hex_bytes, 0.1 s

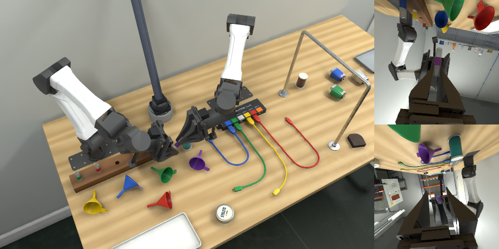R -50 933 626, 84 40 38, -41 0 91, 42. L -25 908 638, -91 20 -37, 38 -2 -93, 14. Camera 1076, 0 79 61, 100 0 0

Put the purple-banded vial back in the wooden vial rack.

7EA79575F86380782C703800800800800800800D5D
